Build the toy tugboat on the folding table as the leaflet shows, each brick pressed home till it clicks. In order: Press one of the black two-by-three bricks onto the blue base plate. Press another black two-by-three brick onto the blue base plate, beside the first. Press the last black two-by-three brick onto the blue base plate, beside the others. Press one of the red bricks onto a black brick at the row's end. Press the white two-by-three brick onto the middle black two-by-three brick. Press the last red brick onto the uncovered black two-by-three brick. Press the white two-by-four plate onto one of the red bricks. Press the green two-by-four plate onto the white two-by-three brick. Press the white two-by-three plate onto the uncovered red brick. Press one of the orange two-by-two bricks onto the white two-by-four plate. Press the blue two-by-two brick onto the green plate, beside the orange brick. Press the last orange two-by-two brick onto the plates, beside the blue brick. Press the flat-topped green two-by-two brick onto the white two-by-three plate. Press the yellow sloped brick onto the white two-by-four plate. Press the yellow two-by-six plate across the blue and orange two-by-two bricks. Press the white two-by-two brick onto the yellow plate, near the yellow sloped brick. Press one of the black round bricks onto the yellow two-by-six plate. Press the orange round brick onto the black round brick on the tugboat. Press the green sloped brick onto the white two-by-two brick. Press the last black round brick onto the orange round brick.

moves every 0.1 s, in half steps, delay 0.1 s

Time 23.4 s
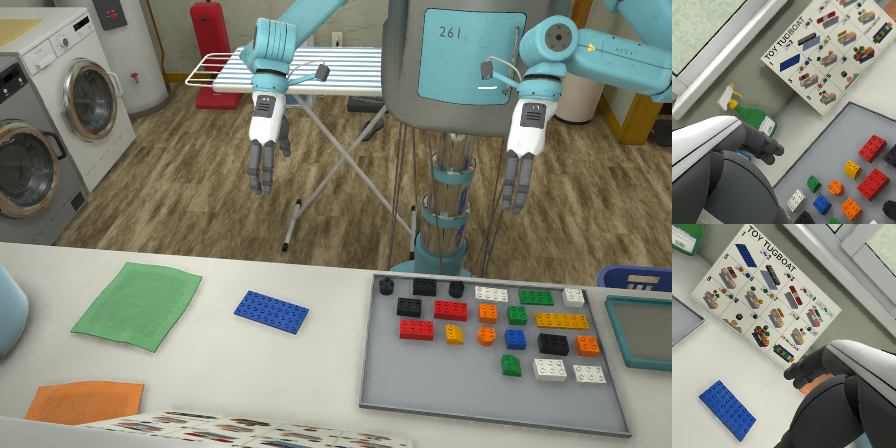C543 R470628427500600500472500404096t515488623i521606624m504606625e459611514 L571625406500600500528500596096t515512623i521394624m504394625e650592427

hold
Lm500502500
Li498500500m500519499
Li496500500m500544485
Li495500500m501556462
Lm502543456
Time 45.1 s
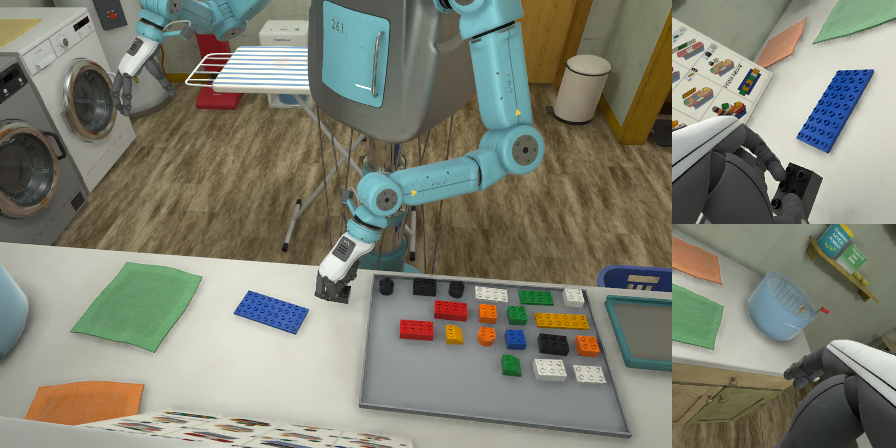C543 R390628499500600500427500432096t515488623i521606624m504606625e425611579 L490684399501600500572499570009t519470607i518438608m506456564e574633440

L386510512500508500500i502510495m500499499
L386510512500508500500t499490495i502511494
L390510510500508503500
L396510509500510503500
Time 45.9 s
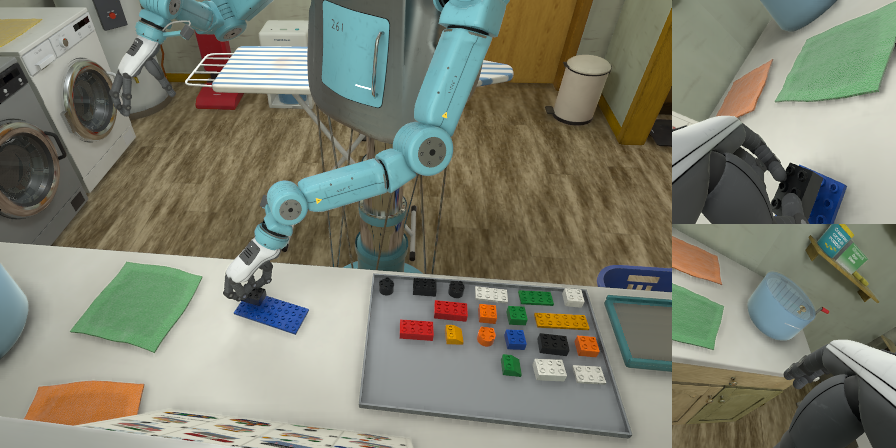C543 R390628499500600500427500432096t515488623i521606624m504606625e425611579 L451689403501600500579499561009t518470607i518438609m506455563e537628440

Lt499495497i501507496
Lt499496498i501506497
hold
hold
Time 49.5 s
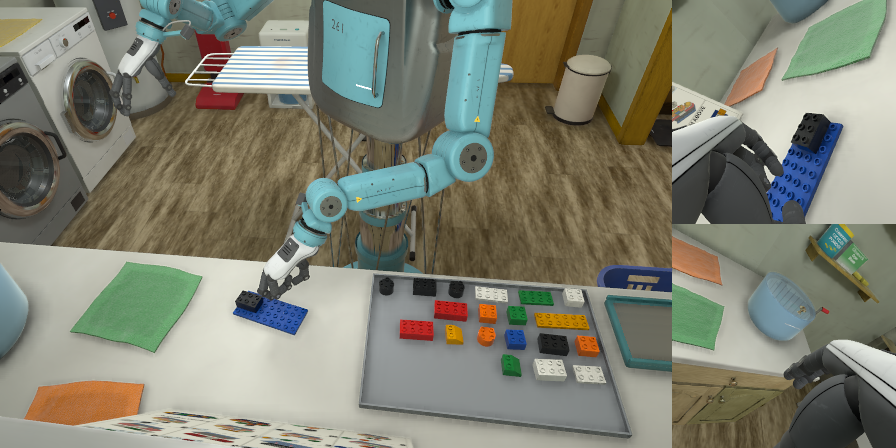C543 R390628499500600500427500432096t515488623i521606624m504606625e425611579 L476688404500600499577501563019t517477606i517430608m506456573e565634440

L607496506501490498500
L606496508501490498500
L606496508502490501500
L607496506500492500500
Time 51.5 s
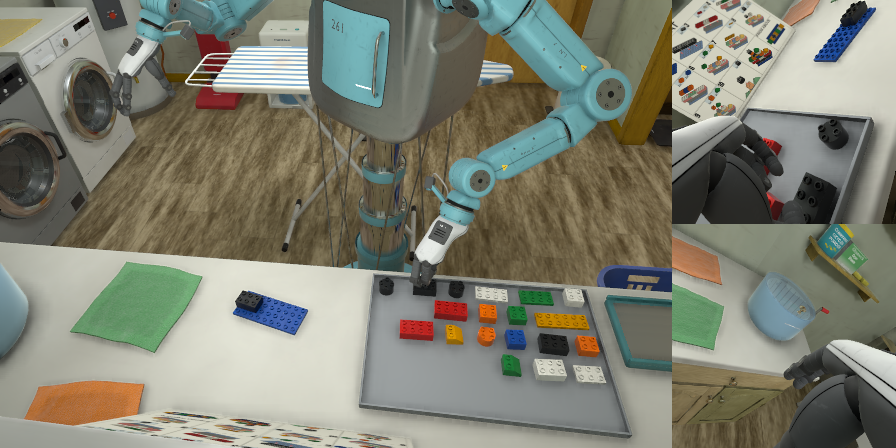C543 R390628499500600500427500432096t515488623i521606624m504606625e425611579 L542687408500600500562500579019t517477606i517430608m506456574e621613453

L500534503
L500526500
L500518500t500498500i500503500
L500510500t500495500i500505500
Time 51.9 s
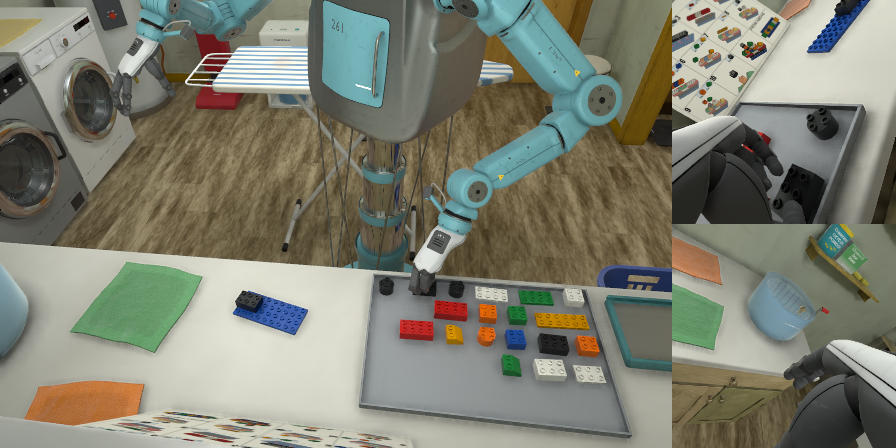C543 R390628499500600500427500432096t515488623i521606624m504606625e425611579 L542693408500600500562500579018t517476606i517431608m506456574e619616455

L500506500
Li500505500
Lt500498500i500505500
hold
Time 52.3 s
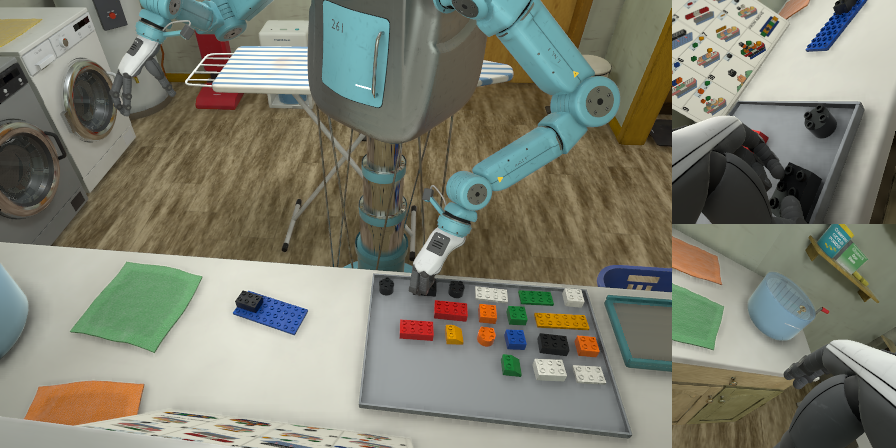C543 R390628499500600500427500432096t515488623i521606624m504606625e425611579 L542693408500600500562500579010t517472606i518437608m506456574e618617455

Lt500498500i500505500
L502502501t500497500i500501500
Lt500499501
Lt500497499i501504498m500500499
L502496501t500494497i501508496m500500497
L502482501t501491496i502511495
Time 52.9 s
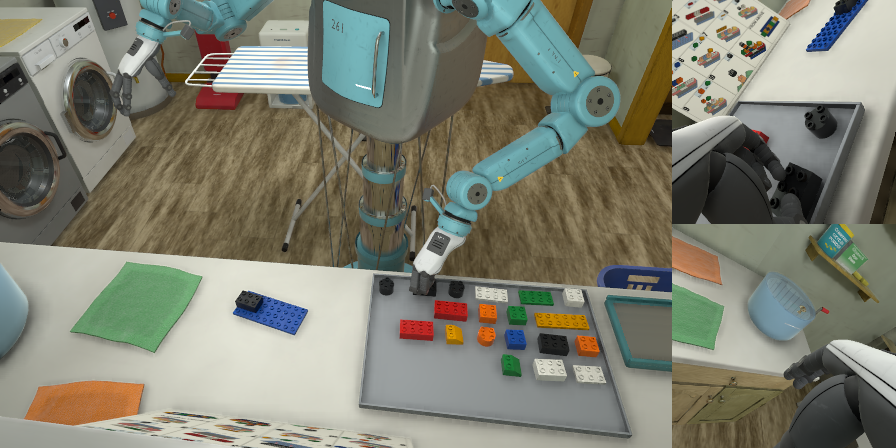C543 R390628499500600500427500432096t515488623i521606624m504606625e425611579 L542693408500600500562500579009t518470607i518437608m506456573e619616455

L484464498498502499500m500500497
L458452495498504499500t500490496i502512495m500500497
L428458491500506500500t500490495m500500497
L404476485500508500500m500500497
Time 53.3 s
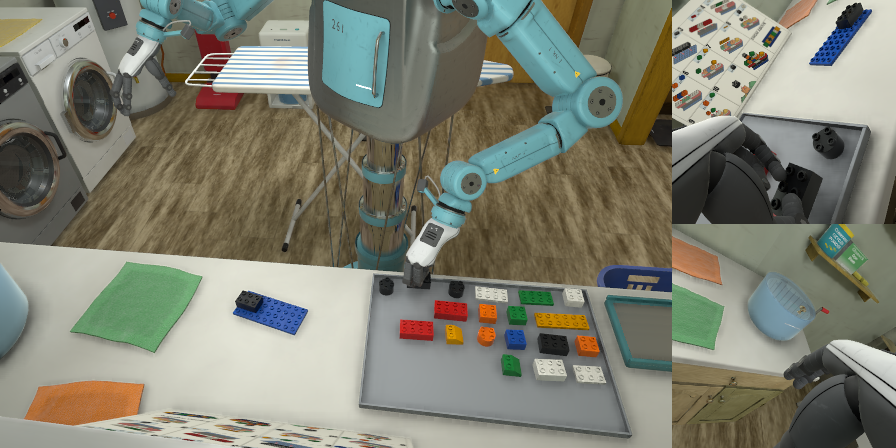C543 R390628499500600500427500432096t515488623i521606624m504606625e425611579 L534685407500600499564500577009t518471607i518438609m506456570e616617451

L392492485502508501500
L389498486502510501500i502511494m500500497
L389500486500510500500
L387500484500510500500
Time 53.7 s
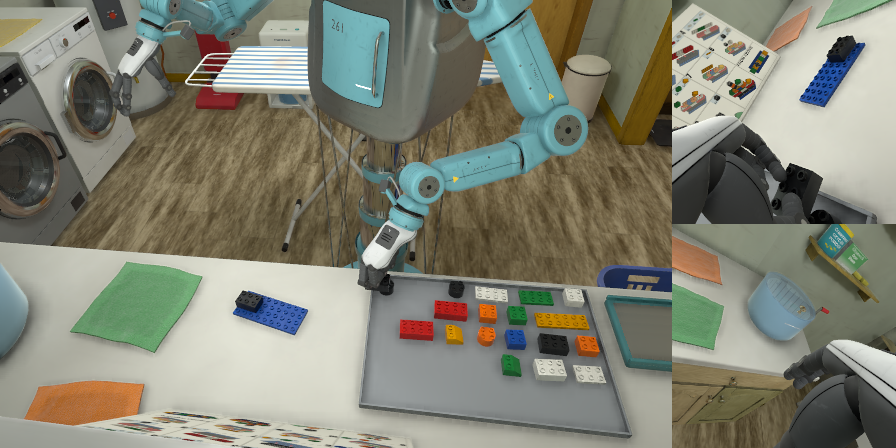C543 R390628499500600500427500432096t515488623i521606624m504606625e425611579 L511684404501600500569500573009t519470607i518438609m506456566e597628443

L387500484499510502500m500500497
L389500486499510502500
L389500486500508500500
L389502486500508500500
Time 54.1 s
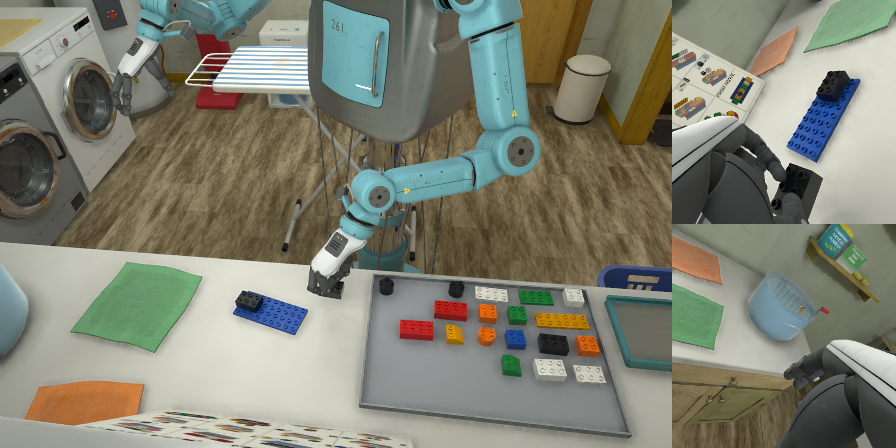C543 R390628499500600500427500432096t515488623i521606624m504606625e425611579 L487684401501600500574500568009t519470607i518438609m506456564e575632439

L393504487499510502500
L400504487499510502500
L419504489502508501500
L445506492502506501500
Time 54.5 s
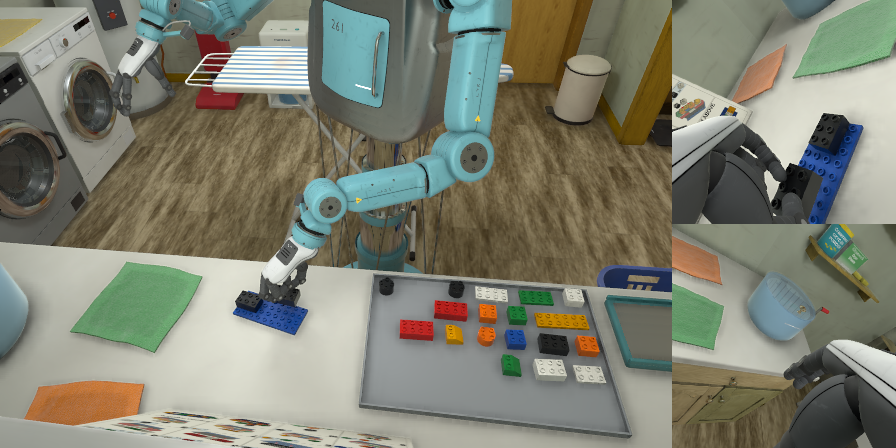C543 R390628499500600500427500432096t515488623i521606624m504606625e425611579 L466685398501600500578499563009t519470607i518438609m506456563e554631436

L470506496499504502500
hold
hold
hold
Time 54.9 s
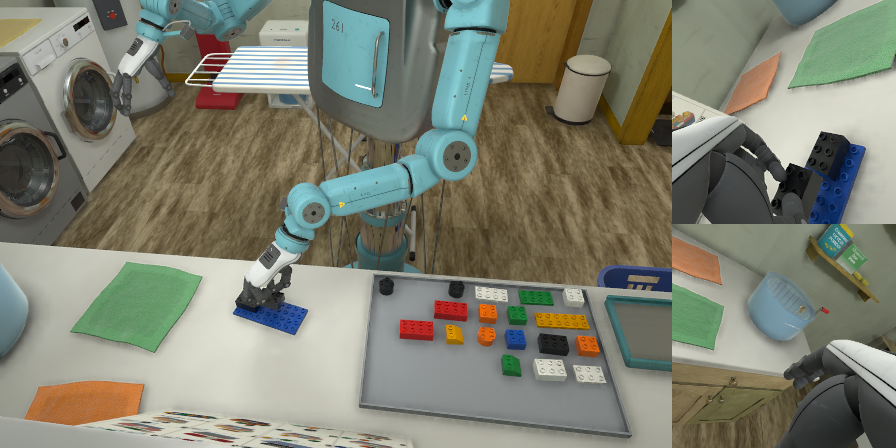C543 R390628499500600500427500432096t515488623i521606624m504606625e425611579 L462686398500600500579500561009t519470607i518438609m506456563e550630436

hold
hold
L497510500500506500500
L497518500500510500500
L494522501500508500500
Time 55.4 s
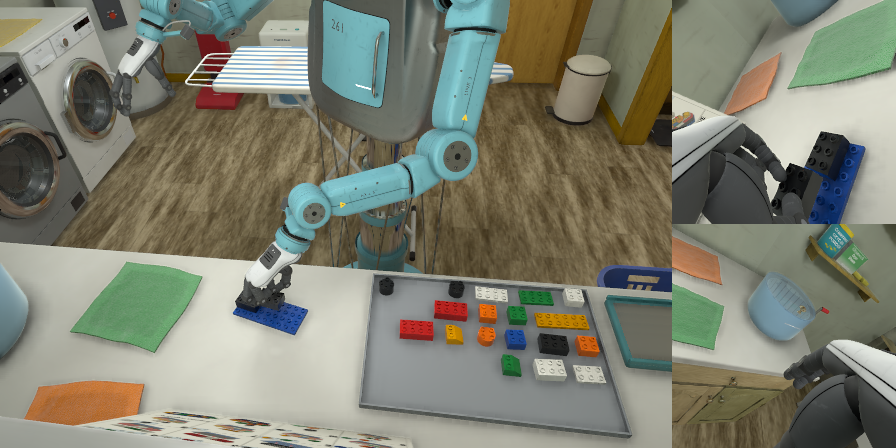C543 R390628499500600500427500432096t515488623i521606624m504606625e425611579 L462687398500600500581500559009t519470607i518438609m506456563e550629436

L496520502
L496516502500502500500
L496512499
L497508498
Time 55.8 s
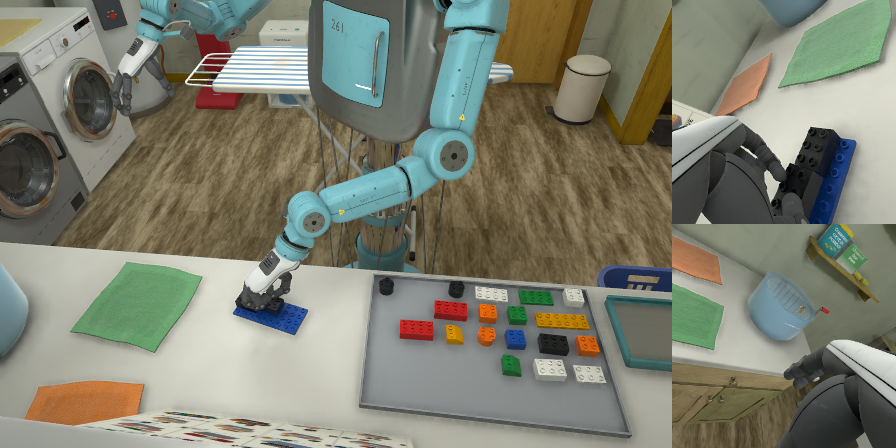C543 R390628499500600500427500432096t515488623i521606624m504606625e425611579 L461691398500600499582500557009t519470607i518438609m506456563e548629436

L497506498t498490495m500499499
hold
L498504499
L500510497
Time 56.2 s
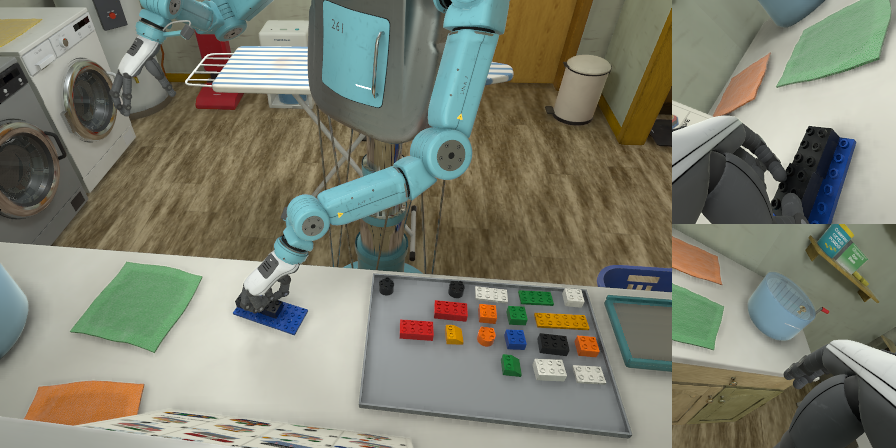C543 R390628499500600500427500432096t515488623i521606624m504606625e425611579 L461692398500600499582500557009t518470607i518438609m506455563e547629436

L501514498
L504518501
L506524502501500498500
L508526503
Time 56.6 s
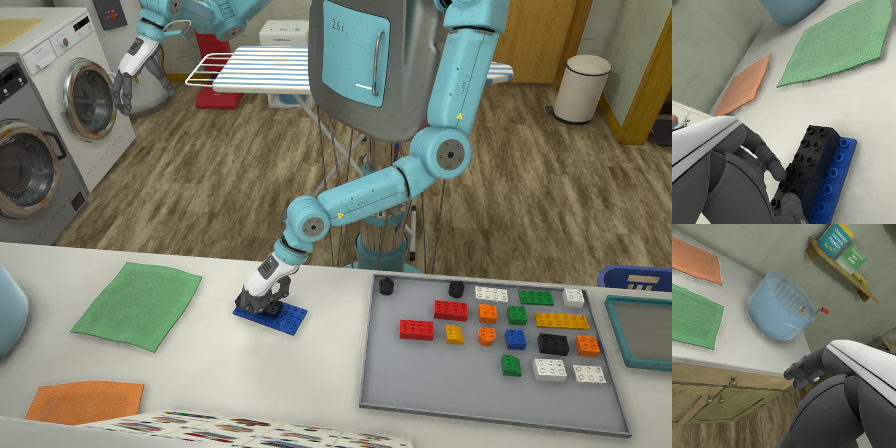C543 R390628499500600500427500432096t515488623i521606624m504606625e425611579 L461692397499600499582501557009t518470606i518437609m506455562e547629436

L508526503501500496500
L509530502t500490496
L510532503
L510534503
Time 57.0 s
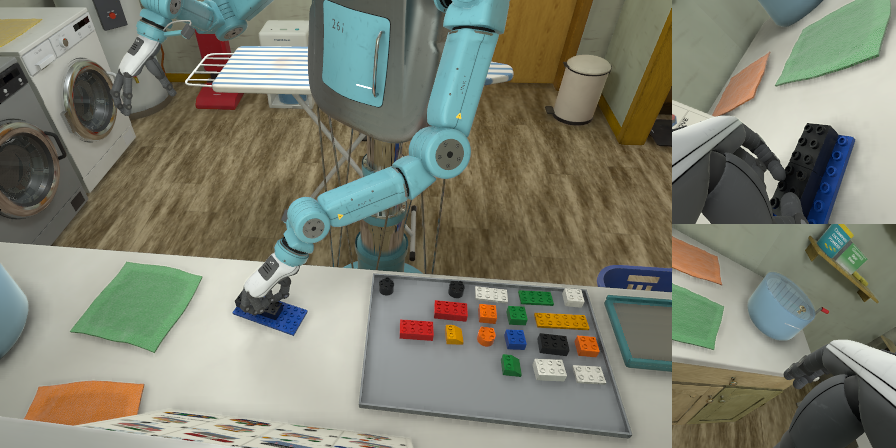C543 R390628500500600500427500432096t515488623i521606624m504606625e425611579 L461693398499600499582501557009t518470606i518437608m506455562e547629437

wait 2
L507522501
L504512501501500498500t500493498i502509497
L503504500t500498499i501503499
L500498500500500500500t500501500i500499500
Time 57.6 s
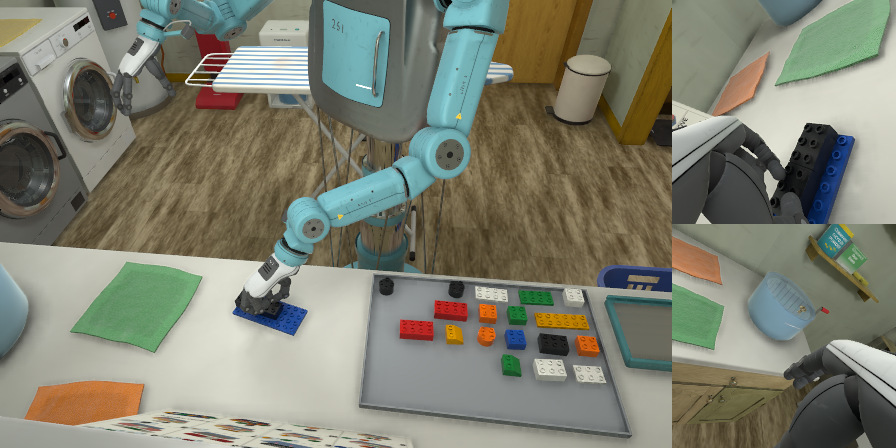C543 R390628499500600500427500432096t515488623i521606624m504606625e425611579 L461693397500600499582501557009t519470606i518437608m506455562e547629437

L500496500t499502500
L500494500499500502500t499503501i499498500
L506488499t499505500i499494500m500501503
L518482497m500501506
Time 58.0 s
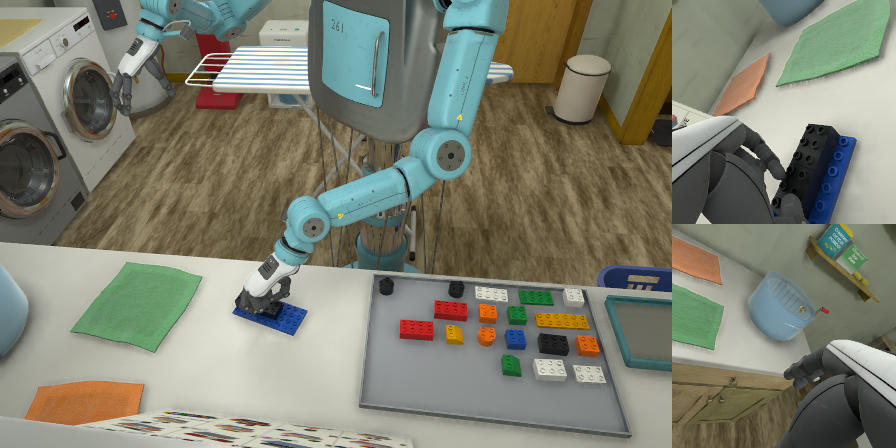C543 R390628499500600500427500432096t515488623i521606624m504606625e425611579 L461692398499600499582501557012t518472606i517435608m506455563e548629437

L546482490t499503500m500500507e551502484
L575488486500498500500m500500506e576502484
L596492482501496498500m500500506
L603496480501494498500
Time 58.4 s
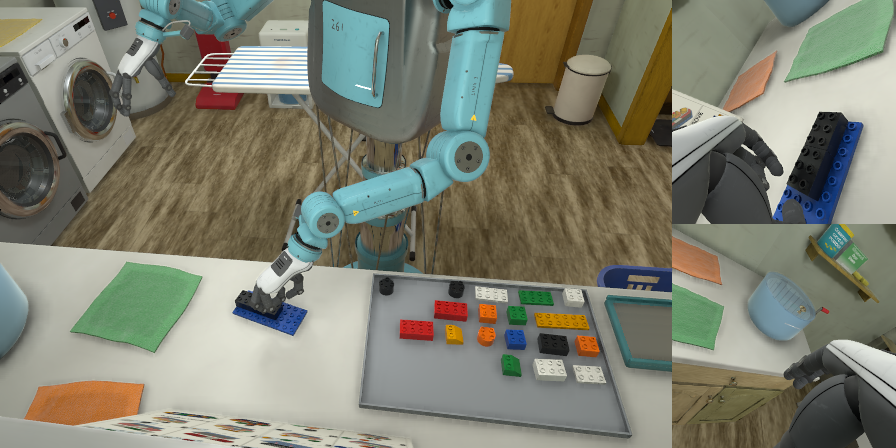C543 R390628499500600500427500432096t515488623i521606624m504606625e425611579 L472689395499600499582501557018t517476606i517430608m506456570e563630434

L606498479500494500500
L606498479500494500500
L606496479502494501500
L606496479501494498500
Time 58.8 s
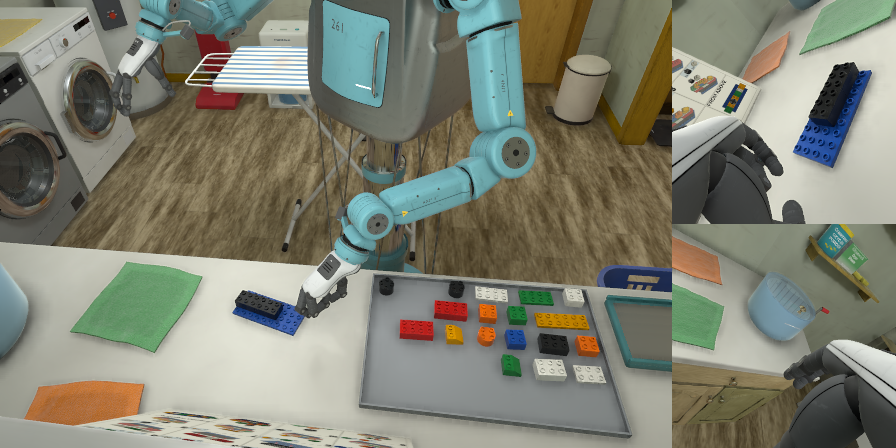C543 R390628499500600500427500432096t515488623i521606624m504606625e425611579 L495688391499600499579501561018t517476606i517430608m506456574e583627433

L606498479501494498500
L606498479500494500500
L606498479500494500500
L606498479501494498500m500500501
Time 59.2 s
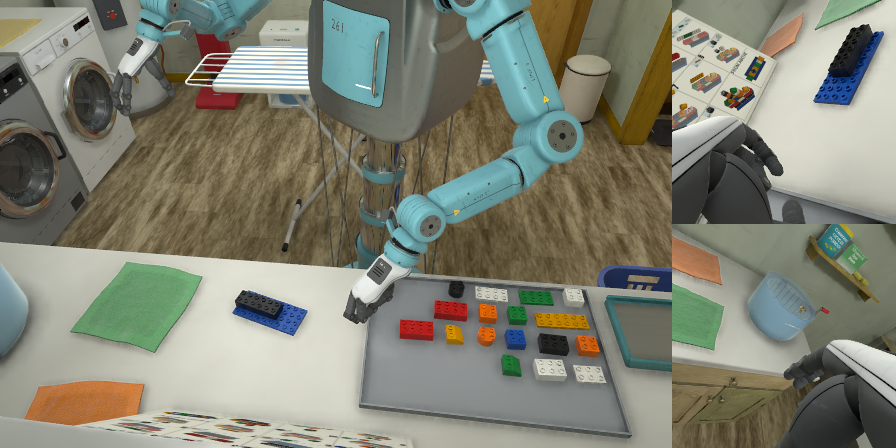C543 R390628499500600500427500432096t515488623i521606624m504606625e425611579 L517687387499600499576501564018t517476606i517430608m506456574e601618433

L606496479501494498500
L606496479500494500500
L606498479500494500500
L606498479500494500500
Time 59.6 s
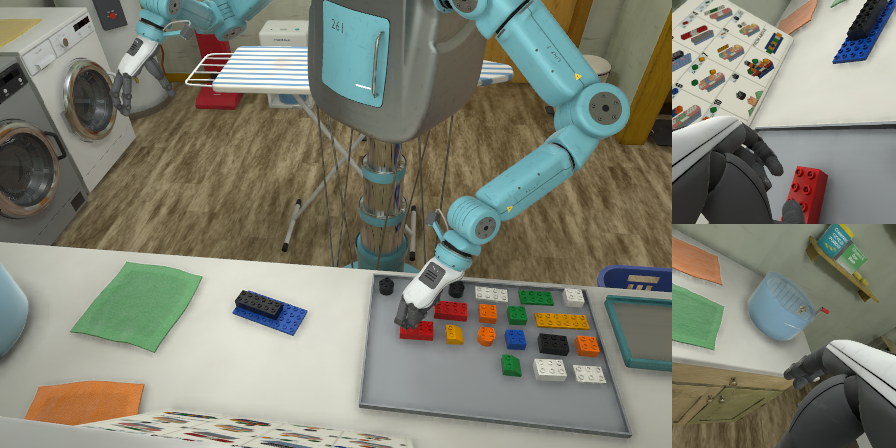C543 R390628499500600500427500432096t515488623i521606624m504606625e425611579 L540686382499600499574501568018t517476606i517430608m506456574e615605433

L606498479501494498500
L606498479501494498500
L606498479501492498500
L607498481500492500500
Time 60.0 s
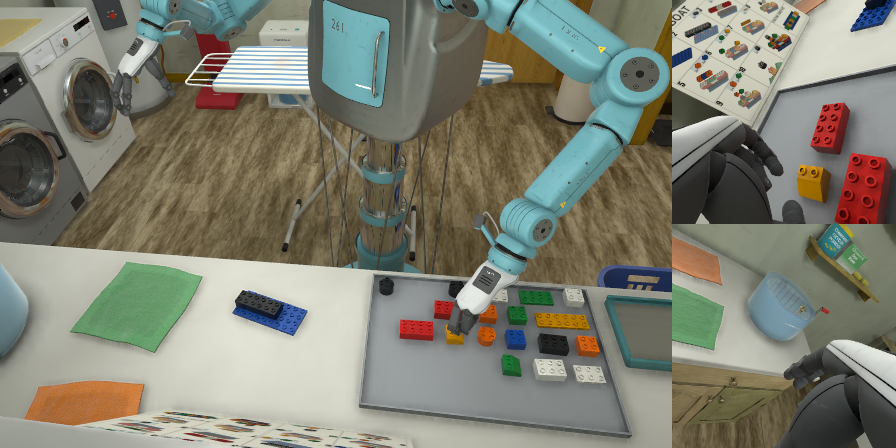C543 R390628499500600500427500432096t515488623i521606624m504606625e425611579 L562686378500600500571500571018t517476606i517430608m506456574e622590430

L607498481500494500500
L603496480501494498500
L583498482e492460481
L566500488498496499500e506492505
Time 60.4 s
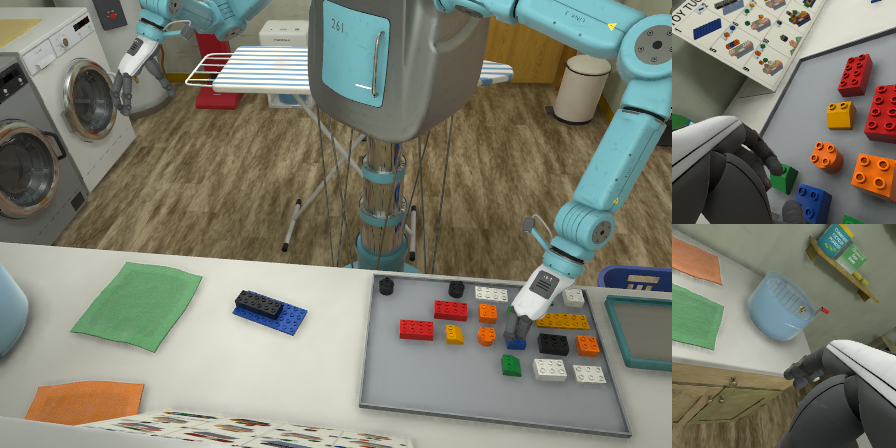C543 R390628499500600500427500432096t515488623i521606624m504606625e425611579 L584685373500600500567500574018t517476606i517430608m506456574e621577424

L559500490498496499500e515506520
L549498493501496498500e515510520
L538500494501496498500e510506513
L522502497
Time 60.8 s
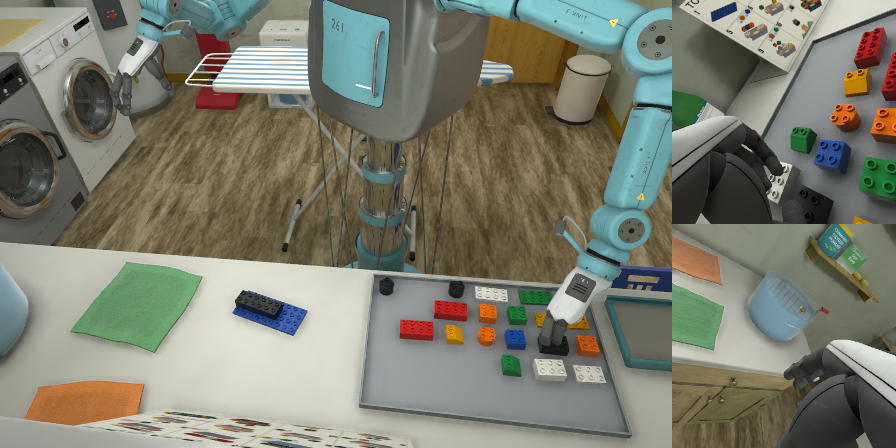C543 R390628499500600500427500432096t515488623i521606624m504606625e425611579 L595684371500600500565500576018t517476606i517430608m506456574e624578428

hold
hold
L500500500
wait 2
L500512500
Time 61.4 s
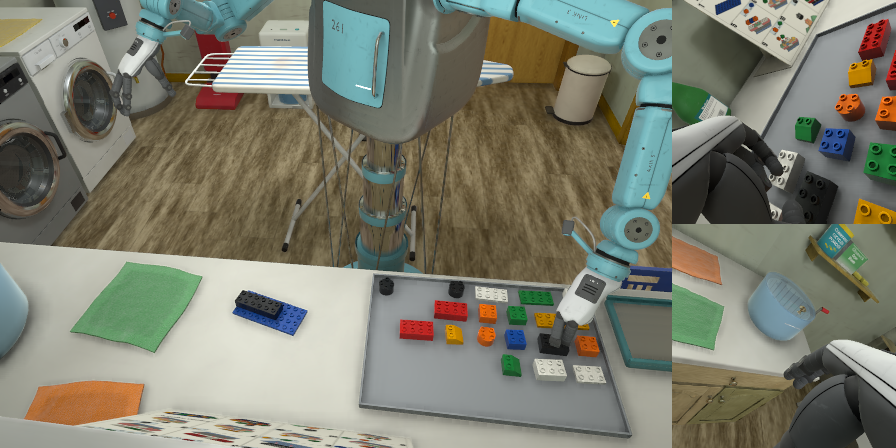C543 R390628499500600500427500432096t515488623i521606624m504606625e425611579 L597684371500600500565500576018t517476606i517430608m506456574e624578428

L497524500500498500500
L497532500
L497532500
L497526500
